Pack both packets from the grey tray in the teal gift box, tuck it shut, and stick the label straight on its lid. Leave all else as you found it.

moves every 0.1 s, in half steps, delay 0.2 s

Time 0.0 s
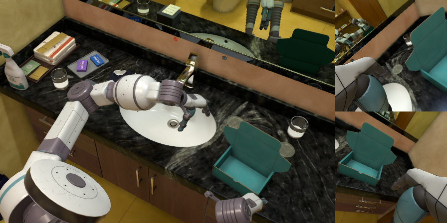C549 R567803390500600500579500561119t521486652i530630654m506630655e558799271 L530800497500600500421500439119t522514652i530370654m506370654e413794522

hold
R500496500 L500494500e506506497
R500484500e500496506 L500482500e513514493
R499468499e500486508 L499468499e518510487
R499454499e499474510 L499456499e521500484
R499444499e499462510 L499444499e522490483
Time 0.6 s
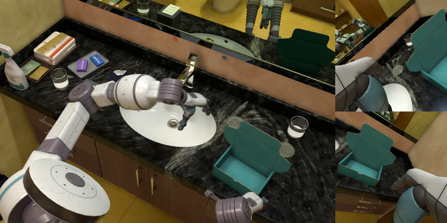C549 R567801390500600500579500561119t521486652i530630654m506630655e558798271 L530797497500600500421500439119t522514652i530370654m506370654e414796522

R500440500501500499500e500460511 L499438499e522482483
R500446500e499460507 L501448499e517478486
R500456500e497460503 L501456501e511478489
R500460500e497462503 L501460501e511478489
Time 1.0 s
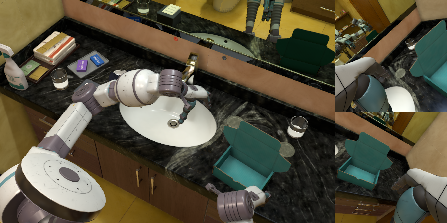C549 R567789389501600501579499561119t521486652i530630654m506630655e558792273 L530785496501600499421500439119t522514652i530370654m506370654e418794518

R500460500e499464504 L500458500501500499500e508478489
R500458500e499464504 L500460500e508476489
R500460500e499462504 L500460500e511478489
R500466500e497466503 L501466499e511480489
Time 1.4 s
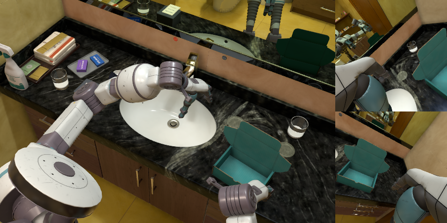C549 R567780389501600501579499561119t521486652i530630654m506630655e558784274 L530777496501600500421501439119t522514652i530370654m506370654e421789516

R501468501e497466503 L501468499e510482487
R501466501e496464501 L501468501e511484486
R500472500499500501500e494466497 L500476500500500503500e511490483
R500490500e494480497 Le513502484
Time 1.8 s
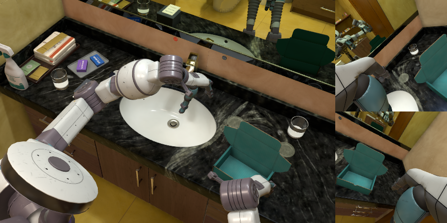C549 R567773390501600501579499561119t521486652i530630654m506630655e557777274 L530769496501600500421501439119t522514652i530370654m506370654e423785514

L500500500
L501506501
hold
hold
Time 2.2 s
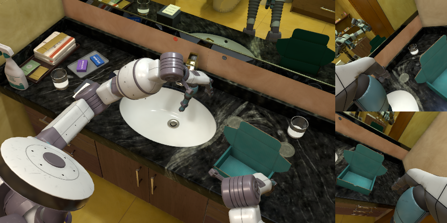C549 R567771390500600500579500561119t521486652i530630654m506630655e556772274 L530768496500600500421500439119t522514652i530370654m506370654e424785511

hold
E512498
E537494
E564490
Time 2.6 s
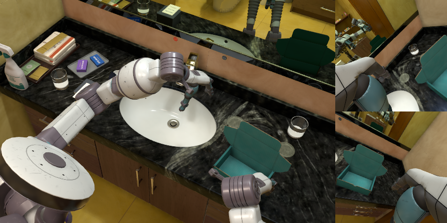C549 R567770390500600500579500561119t521486652i530630654m506630655e557772274 L530768497500600500421500439119t522514652i530370654m506370654e425785511

E579488
E571489
hold
hold
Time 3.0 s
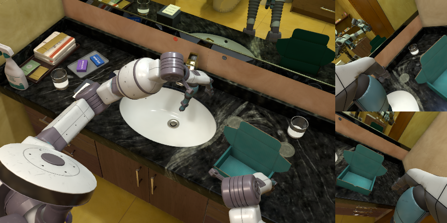C549 R567770390500600500579500561119t521486652i530630654m506630655e557772274 L530768497500600500421500439119t522514652i530370654m506370654e425785511

hold
hold
R500500500
hold
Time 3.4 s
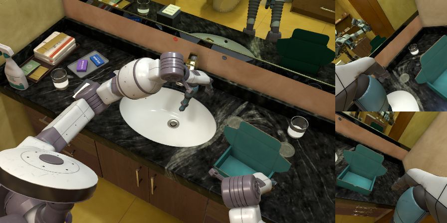C549 R567770390500600500579500561119t521486652i530630654m506630655e557772274 L530768497500600500421500439119t522514652i530370654m506370654e425785511

hold
R504500498507506506500t500502501i500498501m500497500 L485506516t500498501i500502501m500503500e474498510
R506502499514512511500t500506501i500494501m500494500 L469516537500498500500t500494501i500506501m500506500e440490523
R511502499522518518500t500509501i500491501m500491500 L442528565t500491501i500509501m500509500e408500530
R513504499528524527500t500510501i500490500m500490500 L423536585499496498500t500490501i500510500m500510500e389516527
R516506497536532534500t500510500i500490500m500489500 L410542600t499490500i500510500m500511500
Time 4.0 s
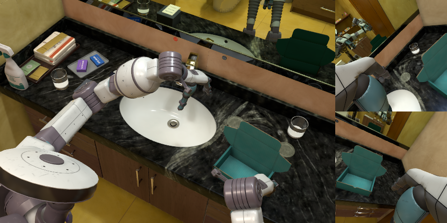C549 R567771390497600505582500558117t521489653i530626655m506627654e556773272 L528769500500600500421500439117t522511653i530374655m506373654e419784513

R521508497541538540500t500510500i500490500m500489500 L410544604498496501500t499499500i500499500m500501500
R522510496541540545500t500511500i500490500m500489500 L410544604t500491501i500504501m500503500
R522512496540542548500t500511500i500490500m500489500 L409544602500496500500t500499500i500501500
R521512497538542548500t500503500i500499500m500499500 L407544603500496500500t500497500m500505500
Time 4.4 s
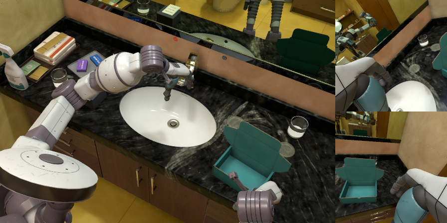C549 R570772391478593530591508540090t522502653i530613655m506614654e550775262 L511777519501600500423500437095t521500653i530384655m506384654e396787518

R519512498536540549500t500512500i500493500m500496500 L407544603500496500500t500499499i500501499m500504500
R517512499534540550500t499500500i500498500 L410544604500496500500i500503499
R518514500533540551500t500502500i500496500m500495500 L409546602500496500500t500496500i500502500m500502500
R518514500531538552500t500507499i500495499m500496499 L409546602501496502500t500485501i500510501m500506500
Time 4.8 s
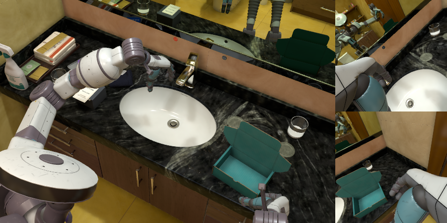C549 R573773391463570562593533518073t522512653i530605655m506606654e543776251 L492786540500600499424500435090t521496654i530386655m506387654e372790518

R516516501530538554500t500500499i500499500m500499500 L409544602501496502500t500501500i500501500m500501500
R516514501528538555500t500499500i500501500 L410544604502496499500m500499500
R512516503528538555500 L410544604502496499500t500508499
R512514503528536555500 L409544602500496500500
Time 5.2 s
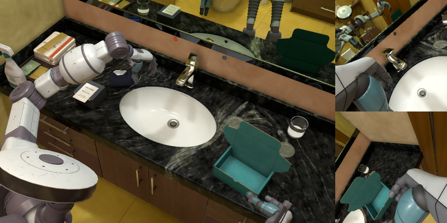C549 R577775393464539585578563505061t521518653i530599654m506601654e537774242 L473796561500600499426499433075t521487654i530393655m506392654e353788515

R511514504526534556500 L409544602500496500500m500499500
R512514503527534558500e484480481 L409546602500496500500
R511514504528534560500e485480483 L410546604503496501500
R509514505527534562500e489482485 L409544602503496501500
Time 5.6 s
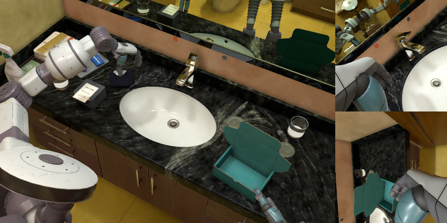C549 R580776394478508597548588503067t521514653i530601655m506602654e533771237 L455805583501600499427500431086t521495653i530389654m506389654e340785512

R510512507527532562500e494488492 L409544602503494501500
R511512508529530562500e495496494 L411546601
R511508508530530563500 L411544603500496500500
R509512509530528565500 L410544604500496500500
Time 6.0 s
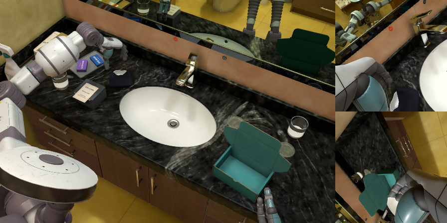C549 R582778395504485599508599515067t521514653i530601655m506602654e531768234 L436814604500600499429500429086t521495653i530389654m506389654e336784510

R509510509532526564500 L410548601501496502500
R506508508529522557500 L411544599503496501500
R505506506525518548500 L418542594503496501500
R505504506520512537500 L435532574
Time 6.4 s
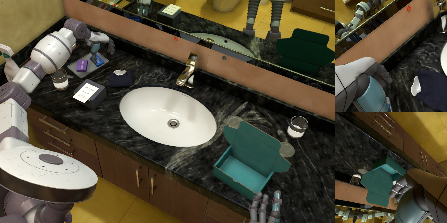C549 R586779397535473590470587538067t521514653i530601655m506602654e530769234 L417823625501600499431500427086t521495653i530389654m506389654e342786512

R504502505514508526500 L459522550502498504500
R503502501507504514500 L483510525
R500500500 L495502509
hold
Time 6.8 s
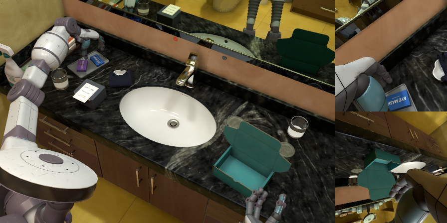C549 R587780398552473581452569554067t521514653i530601655m506602654e530771234 L403831641501600499433500426086t521495653i530389654m506389654e355785516

L502498499
hold
hold
L503500501
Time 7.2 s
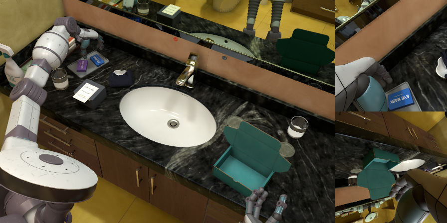C549 R587780398553473581451568555067t521514653i530601655m506602654e531771235 L402831642500600499433500426086t521495653i530389654m506389654e356785516

L504498500
hold
hold
hold
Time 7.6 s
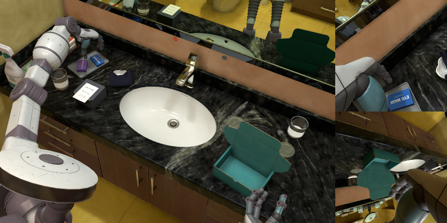C549 R588780398552473581451568555067t521514653i530601655m506602654e531771235 L403831642500600500433500426086t521495653i530389654m506389654e357785516

L502502499
L506500495 B500503501
L515500491 B500506502
L521500488 B499509503
L526504486 B499511503
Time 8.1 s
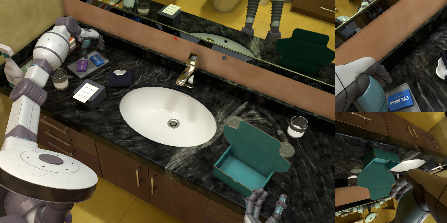C549 R587780398552473581451568555067t521514653i530601655m506602654e530771235 L403831642500600500433500426086t521495653i530389654m506389654e356785517

L532502483499502498500 B499513504
L537500479e487504495 B499514504
L538500478500502500500 B499515505
L538498476500502500500 B499515505
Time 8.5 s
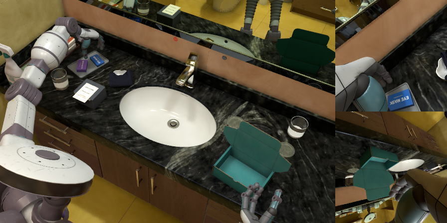C549 R584780403552473581450568554067t521514653i530601655m506602654e529771239 L403831642500600500433500426086t521495653i530389654m506389654e349787518

L538500477 B499515505
L539502479499502498500 B499515504
L535500480 B500513504
L528500484500502500500 B500511503
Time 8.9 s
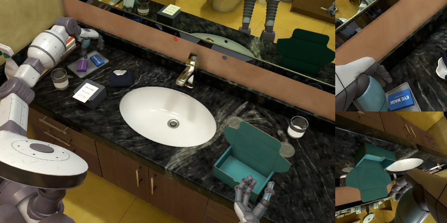C549 R579780410550473582449568553067t521514653i530601655m506602654e526771246 L403831642500600500433500425086t521495653i530389654m506389654e340788521

L520500487500502500500 B499509503
L516498491 B499506502
L507498495
hold
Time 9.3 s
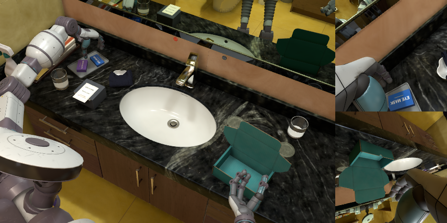C549 R575780416550473583449568553067t521514653i530601655m506602654e524771251 L403831642500600500433500426086t521495653i530389654m506389654e335790524

hold
L502500499
hold
hold
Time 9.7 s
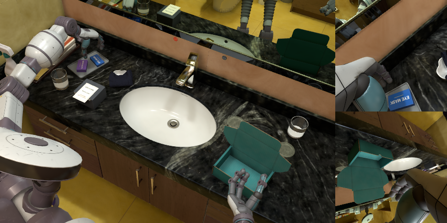C549 R575780416550473583449568553067t521514653i530601655m506602654e524771251 L403831642500600500433500426086t521495653i530389654m506389654e334790524

hold
hold
L506508499500506500500t500498500i500501500m500501500
L510518498500512500500t500495500i500505500m500504500
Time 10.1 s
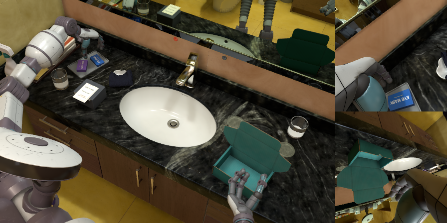C549 R575780416550473583449568553067t521514653i530601655m506602654e524771251 L403831642500600500433500426086t521495653i530389654m506389654e334790524

L516532497500520500500t500491500i500508500m500508500
L521540498500526500500t500489500i500510500m500510500
L521546498500524500500t500495500i500505500m500505500
L513544499500514500500t500496500i500505500m500505500
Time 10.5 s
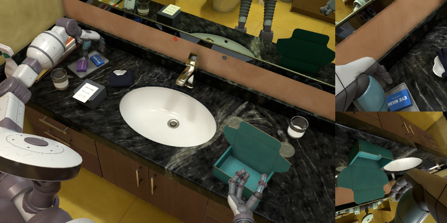C549 R575780416550473583449568553067t521514653i530601655m506602654e524771251 L404834642500600500428500431077t522491653i530394654m506393654e337791524

L506536499500506500500t500499500i500502500m500501500
L500526500t500490500i500507500m500504500
L497518497499500503500t500499500i500501500m500502500
L494514496498500505500t500495500i500504500m500503500
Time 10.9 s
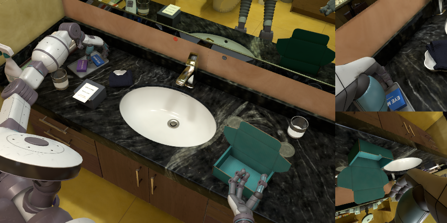C549 R575780416550473583449568553067t521514653i530601655m506602654e524771251 L407843641500600500420500440063t522484653i530401654m506400655e342794525

L497514497496500506500t500503500i500498500m500501500
L500514500496500506500
L502512499m500499500
Li500499500
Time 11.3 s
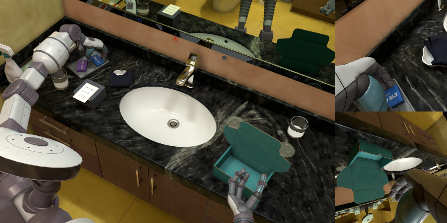C549 R575780416550473583449568553067t521514653i530601655m506602654e524771251 L406846641498600498420497440056t522480653i530404654m506402655e343795525

L498498501498500501500
hold
hold
hold
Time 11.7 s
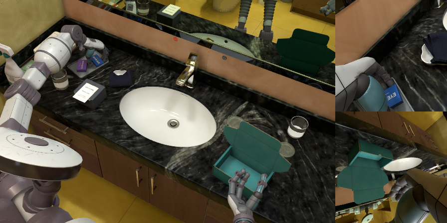C549 R575780416549473583449568553067t521514653i530601655m506602654e524771251 L406847641496600497420495440060t522482653i530402654m506402655e345795525

hold
L498502501
L497504499
hold
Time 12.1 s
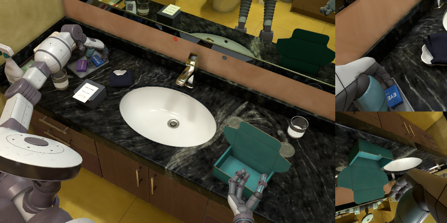C549 R575780416550473583449568553067t521514653i530601655m506602654e524771251 L407847641496600497420495441060t522482653i530402654m506402655e346794525

hold
hold
L498502501505500496500t500496500i500503500m500504500
L498504501508500492500t500495500i500505500m500505500
L498502501506500493500t500495500m500505500
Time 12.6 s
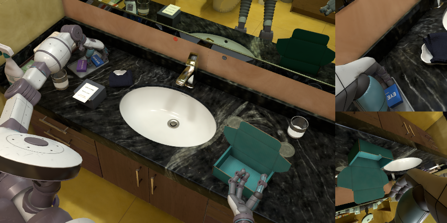C549 R575780416550473583449568553067t521514653i530601655m506602654e524771251 L406848641496600497420495441060t522482653i530402654m506402655e345795525

Lt500496500i500505500m500505500
Lt500496500i500505500m500505500
Li500505500m500505500
Lt500501500i500505500m499500500
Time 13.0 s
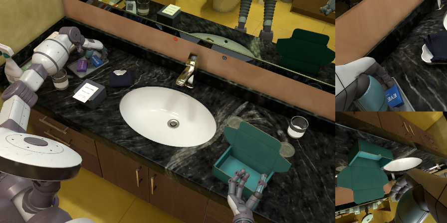C549 R575780416549473583449568553067t521514653i530601655m506602654e524771251 L406848641500600500420500440049t522477653i530407654m506407655e342796524

Lt500498500i500501500m500501500
Lt500493499i500502499m500501499
Lt501489498i500504499m500503499
hold
Li500506499m500504499
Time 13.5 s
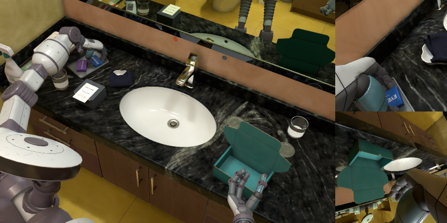C549 R575780416550473583449568553067t521514653i530601655m506602654e524771251 L406848641500600500420500440045t522475653i530411654m506410654e342796524

hold
hold
R503502501504504500500 L500478500
R507506501510508502500 L503452497
R512510502515512505500 L513426479500504500500
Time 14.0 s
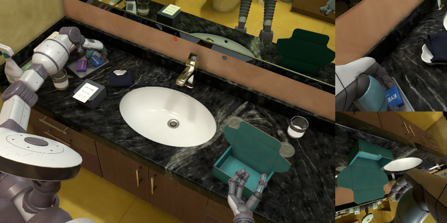C549 R575780416550473582449568553067t521514653i530601655m506602654e524771251 L406848641500600500420500440044t522474653i530411654m506410654e342796524

R513514501519514505500 L527416456500508500500
R517518504527520508500 L546416428500514500500e449480491
R519520505533526512500 L562426404499520498500e447484488
R520518507537526517500 L571434390497524499500e454484489
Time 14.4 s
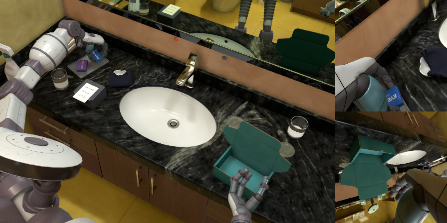C549 R577782417557466574452559565067t521514653i530601655m506602654e523774252 L410833635500600501418500443044t522474653i530411654m506410654e338793524

R520518507535524522500 L572438387497524499500
R522520506529520533500 L572438387497522499500
R521510504523514540500 L572436389497522499500
R520510502518510542500 L574440388497522499500
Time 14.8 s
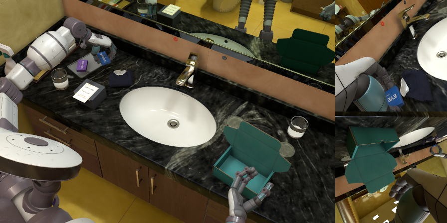C549 R582786417574459553459534584067t521514653i530601655m506602654e524788256 L424820613499600501410500457044t522474653i530411654m506410654e328790522

R521512504514508544500 L579448388497520499500
R524510505512508545500 L585458388497518499500
R524510505512510543500 L589468388497516499500
R523510503512510543500 L596478388497514499500e543516510
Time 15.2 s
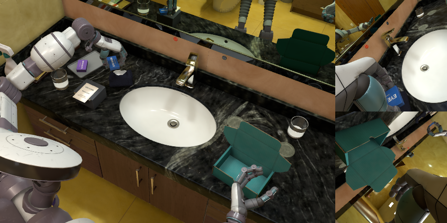C549 R587788417588478543459511590067t521514653i530601655m506602654e526790259 L439808590500600501405500470044t522474653i530411654m506410654e327789522

R523510503512510543500 L599484391497512499500e555520511
R523508503512512543500 L600490392497512499500e566524511
R523508503511512541500 L601496394497510499500e571528509
R526508504509512542500 L601496396499508498500
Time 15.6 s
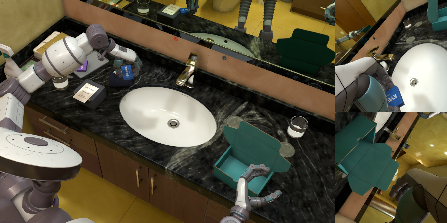C549 R593791418594502535466491593067t521514653i530601655m506602654e529788262 L458803568500600501402500479044t522474653i530411654m506410654e335792524

R528508504510512544500 L603496393500508500500
R525508502510512544500 L603496393500510500500
R527508502510512544500 L601496394497510499500
R528508504509512542500 L601496394497508499500
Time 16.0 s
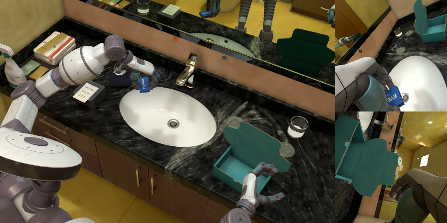C549 R598794418592528527479476595067t521514653i530601655m506602654e532786266 L479803546500600501401500485044t522474653i530411654m506410654e351798525

R528508504510512544500 L599496395499508498500
R528508504508512544500 L601498394499510498500
R529508501509514546500 L601498394500510500500
R529508503509514546500e517488525 L601500396500510500500e608504483
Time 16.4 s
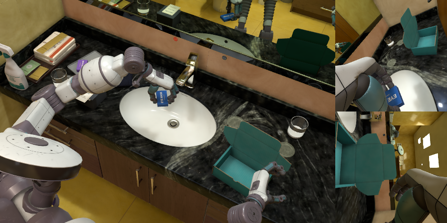C549 R603797419581554522497466594067t521514653i530601655m506602654e535785271 L500802524500600500400500492044t522474653i530411654m506410654e372802525

R529510503509514546500 L602504398501510497500
R531508502510512548500 L604512402501512497500
R531512502510512550500 L606522403499514498500
R533510501510514550500 L609532408500516500500
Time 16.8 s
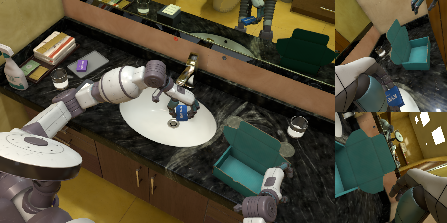C549 R609800419562576518519463591067t521514653i530601655m506602654e539783276 L521802503500600500400500499044t522474653i530411654m506410654e394804521

R533512501511514552500 L608542413500518500500
R533512501514514553500 L609550419499520498500
R534512499516514554500 L608556422499522498500
R534512499517514556500 L609560423501524497500e585506444
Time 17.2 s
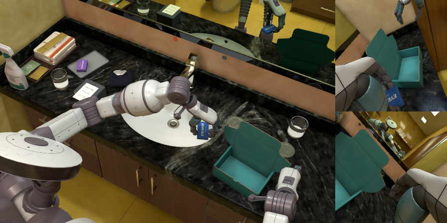C549 R614804419532593520540467586067t521514653i530601655m506602654e542784283 L543809484499600500401499511044t522474653i530411654m506410654e417806512

R534514499517514556500 L610560425501524497500e583500441
R530514498517512549500 L606560427499522498500
R525512498515510541500 L599556432499520498500
R519510498513508531500 L579544445501516497500
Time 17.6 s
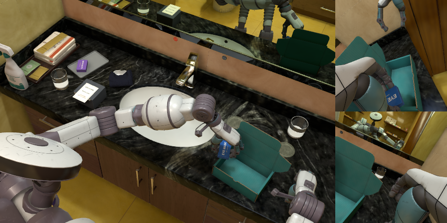C549 R620807420497595530560478577067t521514653i530601655m506602654e545786290 L565821468499600500404499527044t522474653i530411654m506410654e435807500

R513506499509506522500 L553530462501512497500
R506502499505502511500 L526514485
R500500500
R498498501500500500500
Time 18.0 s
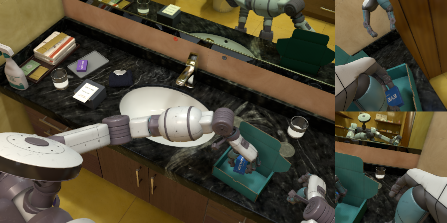C549 R623808419479590538567485573067t521514653i530601655m506602654e546789295 L580829457499600500407499537044t522474653i530411654m506410654e450805488

hold
L500500500499500498500
Lt499491499
R501502497
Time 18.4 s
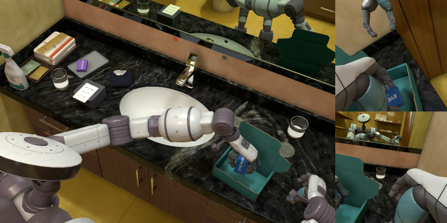C549 R623808420478590538567486573067t521514653i530601655m506602654e546789295 L580829457500600500407500537044t522474653i530411654m506410654e450806487

hold
hold
hold
L497516503
L496534506
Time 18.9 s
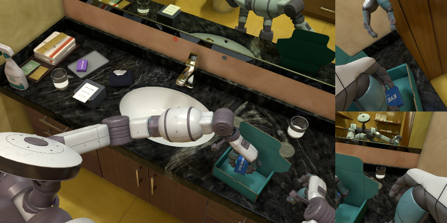C549 R623808419478590538567485573067t521514653i530601655m506602654e546789295 L580829457500600500407500537044t521475653i530411654m506410654e450806487

L497556508
L503566507
L504564505
L503552501
